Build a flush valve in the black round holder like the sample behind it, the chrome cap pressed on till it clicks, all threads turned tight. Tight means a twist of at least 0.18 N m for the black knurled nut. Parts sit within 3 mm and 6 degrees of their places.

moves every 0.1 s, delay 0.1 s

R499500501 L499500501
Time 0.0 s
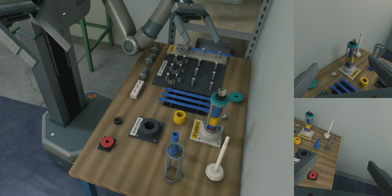C545 R448595381570559459472470409128e341604375 L557632457532535412412477459128e488679524

R499497501 L499497501
R499491501e499488500 L499490501e501490499
R499482502e499480500 L500482501e501482500
R499475502e499474500 L500475502e501475500
R500475502e499474500 L500476502e500475500
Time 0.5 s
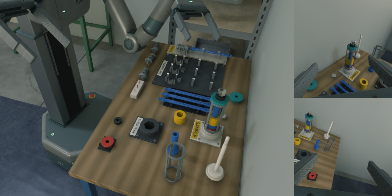C545 R448590381570559459472470409128e340600375 L557628457532535412412477459128e488676523

R500480501e502480499 L499480501e498478501
R500488501e502489499 L499488501e498486501
hold
hold
L500500501
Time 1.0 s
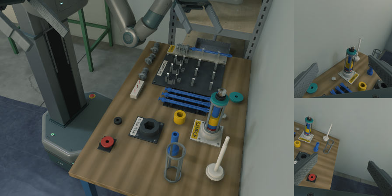C545 R448584381570559459472470409128e341593375 L557621457532535412412477459128e488668524

hold
hold
hold
Re504504498
hold
Re511509496
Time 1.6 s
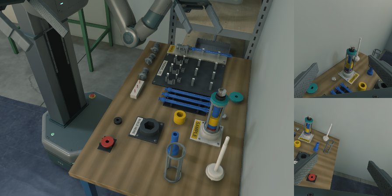C545 R448583381570559459472470409128e341593374 L557621457532535412412477459128e488668524

R500501501500500500460e511510496
R507506502500501500460e513505495
R517512502501502500460e510496495
R526520502502503499460e524505492
R533524501502503499468
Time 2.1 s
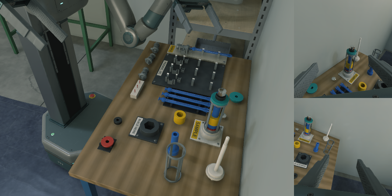C545 R452586381569559458471470409055e346596373 L557621457532535412412477459128e488668524

R539528502503504499500
R545530501503505499500
R548533503504506498500e561531494
R549535503504506498500e552524498
R548537502505507498500e548524501
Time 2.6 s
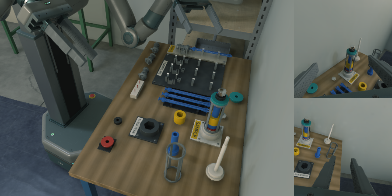C545 R472600381567560457463476410038e369607368 L557621457532535412412477459128e488668523

R547538501505507498500
R546540501505507498500
R545541502505507498500
R543543502505507498500
R542545502505508498500
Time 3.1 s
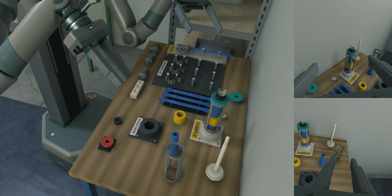C545 R493617382563562455453484413038e390620371 L557621457532535412412477459128e488668523

R541547501504507498500
R540547501504507498500
R538548500505507498500
R538548500505507498500
R539548500505507498500
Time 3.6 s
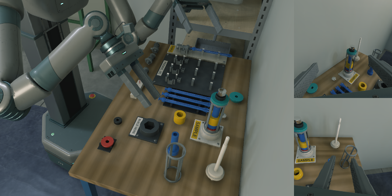C545 R512638382560565452443492418038e405634379 L557621457532535412412477459128e488668523

R540547499504506498500
R540544496504506498500
R540540491503505498500
R537532487503504498500
R529522486502503499500
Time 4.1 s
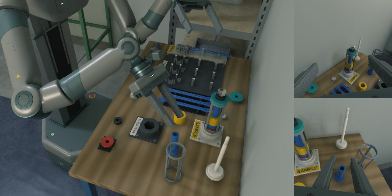C545 R531658381556567451436498423038e417645389 L557621457532535412412477459128e488668523

R519511488
hold
R502501497
hold
hold
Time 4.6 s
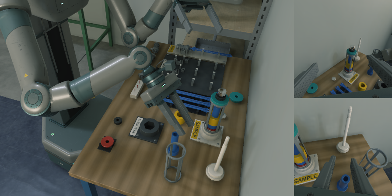C545 R538662377556567451434500425038e422646392 L557621457532535412412477459128e488668523

hold
hold
hold
R498500501
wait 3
R509502492
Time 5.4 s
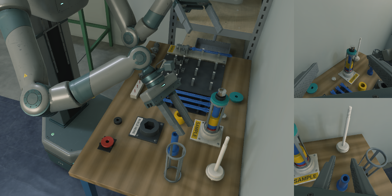C545 R537662377556567451434500425038e422646392 L557621457532535412412477459128e488668523

R519504483501500501500
R532506472503500503500e526478499
R540507465504500503500e534468498
R544506461503500503500e540466502
R542507462503500503500e541466506
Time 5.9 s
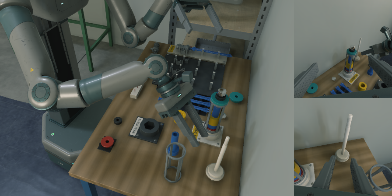C545 R550664367553571453434500425038e430640392 L557621457532535412412477459128e488668524

R534505469e535470506
R524502477501500501500e526476505
R513501487e515487504
hold
hold
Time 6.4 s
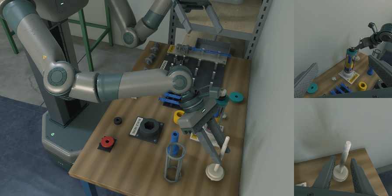C545 R563666355551573455434500425038e444628394 L557621457532535412412477459128e488668523

hold
R499500501500500500468
R500500500
hold
hold
hold
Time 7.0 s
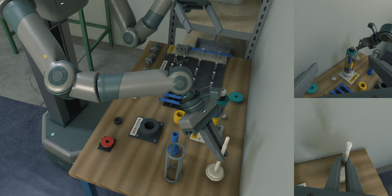C545 R563666355551573455434500425011e445627395 L557621457532535412412477459128e488668523

hold
R497487503500499499500
R495474506500497499500
R489459513500494500500
R483451520500490500500
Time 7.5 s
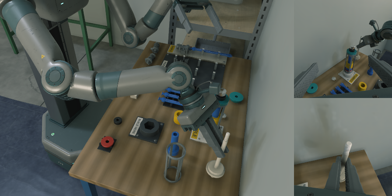C545 R562661356553573456436500423010e443626393 L557621457532535412412477459128e488668524

R478447526500487500500
R475448530500486500500
R473449532500484501500
R471451534500484501500
R467457533500484501500
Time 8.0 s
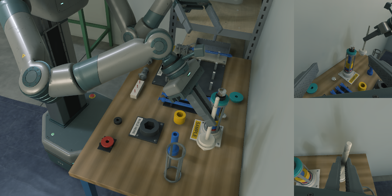C545 R552637368560573467453500412010e433620384 L557621457532535412412477459128e488668524

R463467532501484500500
R459482527501485500500
R456498523501486500500
R453517518500485501500
R452531513500484501500
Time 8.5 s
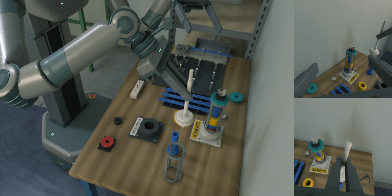C545 R534627380566573482474500403010e418617376 L557621457532535412412477459128e488668524

R452541509500484501500
R453546507501485500500
R456547506501487500500
R461545505501488500500
R471536504500492500500
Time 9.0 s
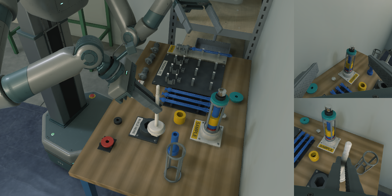C545 R513646383569573498497500400010e390623372 L557621457532535412412477459128e488668524

R482525503
R491515502
R496508501500499501500
hold
hold
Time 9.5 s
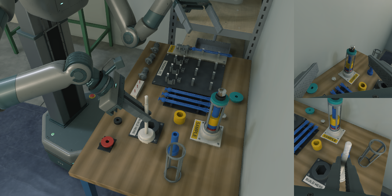C545 R507655384568573502503500400010e379624372 L557621457532535412412477459128e488668524

hold
R501501512
R503502525
R506503539
R507503545
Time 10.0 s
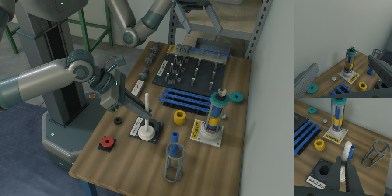C545 R508655389568573502503500400010e380625373 L557621457532535412412477459128e488668524

R506503539
R504504528
R502503515
R501503508
R500504504
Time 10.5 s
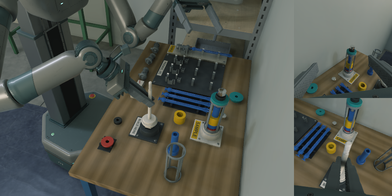C545 R510657402568573502503500400010e386631375 L557621457532535412412477459128e488668524

R499507502
R499510501
R499512500
R499514501e496503501
R499515501e497503501
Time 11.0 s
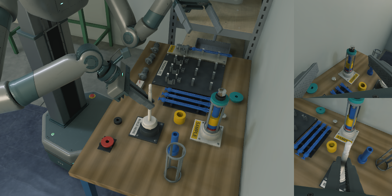C545 R510661402568573502503500400010e386632376 L557621457532535412412477459128e488668524

hold
R500505501
hold
hold
R499501501500500500527
hold
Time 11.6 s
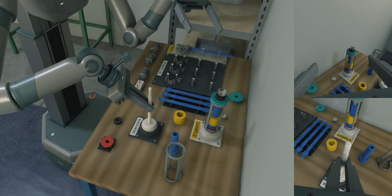C545 R510664402568573502503500400010e385633376 L557621457532535412412477459128e488668523

hold
hold
R494500500
R484501499
R472503497500503500500
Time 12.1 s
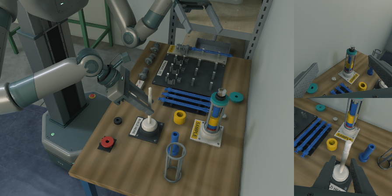C545 R509664402568573502503500400037e385633376 L557621457532535412412477459128e488668523

R462506495500509501500
R459509492501514502500
R460510490501518503500
R462512489501519504500
R465512489501519504500
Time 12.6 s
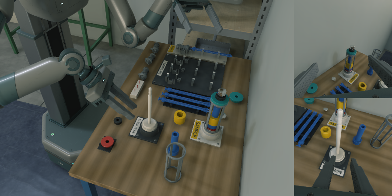C545 R492667398566575490485501401037e371630375 L557621457532535412412477459128e488668523

R465513488501519504528
R465514487501520504500
R464515486501520503500
R464515485500519503500
R466515486500515503500e482492501
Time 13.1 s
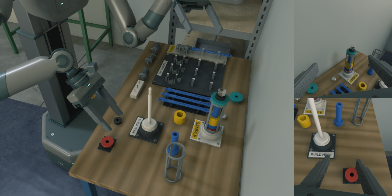C545 R477673392556579473455501411065e363630377 L557621457532535412412477459128e488668523

R473512490500509502500
R482509493
hold
hold
hold
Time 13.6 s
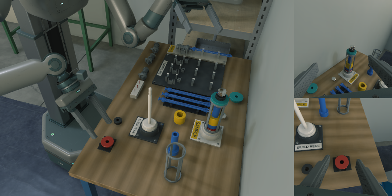C545 R467677388551580467446500416065e355626377 L557621457532535412412477459128e488668523

hold
hold
hold
R500500502
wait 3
R502508499500501500500
R505517497
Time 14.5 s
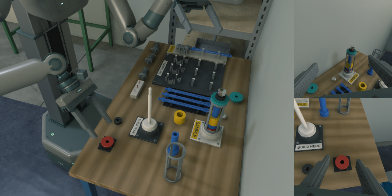C545 R468677388551580467446500416065e356627377 L557621457532535412412477459128e488668523

R509527495
R510530493
R508528494
R506521496
R503512498
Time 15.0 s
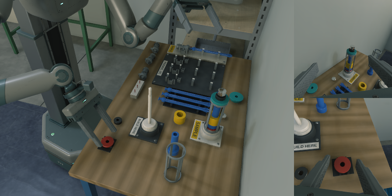C545 R471688385550580467445500416065e358633379 L557621457532535412412477459128e488668523

hold
hold
R499500501
R499500501500500500475
R500500501
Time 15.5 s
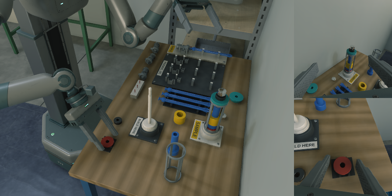C545 R472691385550580467445500416065e358635380 L557621457532535412412477459128e488668523

hold
R500500501500500500495
hold
hold
R502488502500499500500
R505474503500498500500
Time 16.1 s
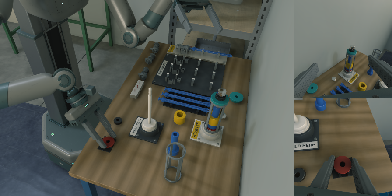C545 R472691385550580467445500416043e358635380 L557621457532535412412477459128e488668523

R512457506500495500500
R519448510500493500500e522486489
R526443512500491500500e531487488
R530443514500490500500e537489489
R532444515500489500500
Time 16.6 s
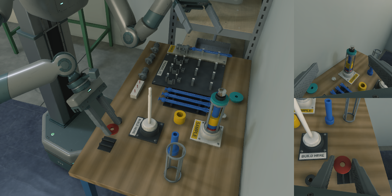C545 R479672388553580471452500412043e365630376 L557621457532535412412477459128e488668524

R533444516500489500500
R533444516500489500500
R533445516500489500500
R534448516500490500500
R535453517500491500500
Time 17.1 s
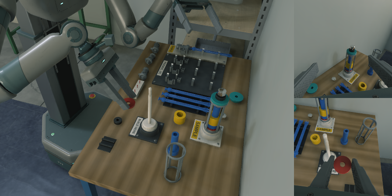C545 R494647395556580481468500405043e386626373 L557621457532535412412477459128e488668523

R533466516500493500500
R529481514500495499500
R521497510
R514506506
R507508504
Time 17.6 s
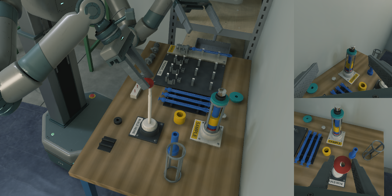C545 R508633401558580487478500403043e405622374 L557621457532535412412477459128e488668524

R503507502
hold
R500502501
hold
hold
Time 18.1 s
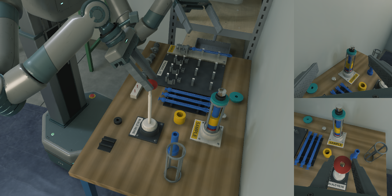C545 R510636402558580487478500403043e406624375 L557621457532535412412477459128e488668524

R499505501
R499511501
R499517501
R499521501
R499527501
R499533501
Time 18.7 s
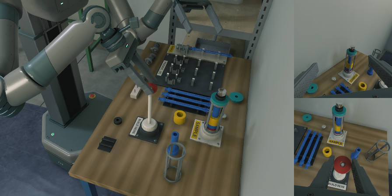C545 R510641402558580487478500403043e404627375 L557621457532535412412477459128e488668524

R499540501
R499546500499499500500
R499550501
R499551501
R499551501e486519508
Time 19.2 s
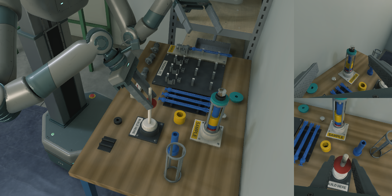C545 R510659402558580487479500402043e398635378 L557621457532535412412477459128e488668524

R499550501
R499542500
R499533500
R499519501
hold
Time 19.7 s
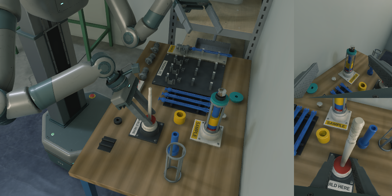C545 R510680402558580487479500402043e393643382 L557621457532535412412477459128e488668523

hold
hold
R500500500500500500522
hold
hold
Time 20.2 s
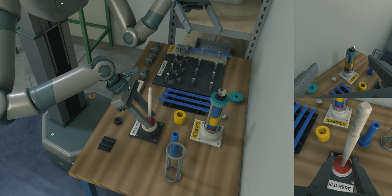C545 R510682402558580487479500402058e392644382 L557621457532535412412477459128e488668523

R499500501
R497499501
R488494502
R479487501
R474481495500497499500
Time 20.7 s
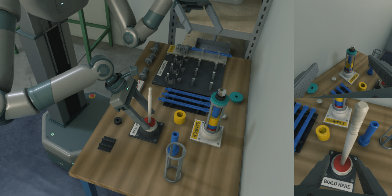C545 R508680402558580487478500402065e391644382 L557621457532535412412477459128e488668523

R475477486500494499500
R483475472500491498500
R494473462500488498500
R509473458500486497500
R522471460500485497480
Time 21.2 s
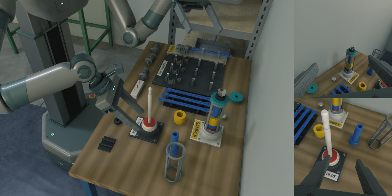C545 R500670391561579494491500400065e379633376 L557621457532535412412477459128e488668523

R535473469500485497500
R544476478500486497500
R544487486500488497500
R538499492499491498500
R528509497499495499500
